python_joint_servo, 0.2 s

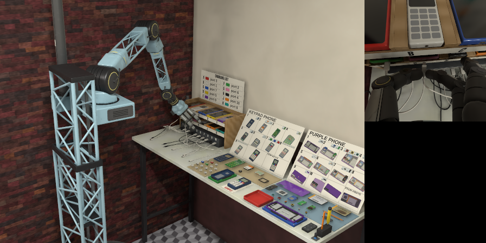R joints -31 63 -4 96 64 -21 58, 818 290 105, 60 -9 -80, -10 -99 3, 4, tips 0 -18 158, 30 94 177, 0 10 161, -30 94 176. Torso joints 765. Camera -784 -1840 1063, 55 76 -34, 81 -58 1
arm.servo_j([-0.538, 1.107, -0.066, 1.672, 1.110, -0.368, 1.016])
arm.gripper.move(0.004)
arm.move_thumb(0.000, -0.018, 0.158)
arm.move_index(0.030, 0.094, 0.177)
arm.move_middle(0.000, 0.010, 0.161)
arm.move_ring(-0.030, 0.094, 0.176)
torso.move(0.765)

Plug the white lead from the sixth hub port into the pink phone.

arm.servo_j([-0.539, 1.114, -0.074, 1.656, 1.125, -0.356, 1.000])
arm.gripper.move(0.000)
arm.move_thumb(0.000, -0.012, 0.155)
arm.move_middle(0.000, 0.002, 0.156)
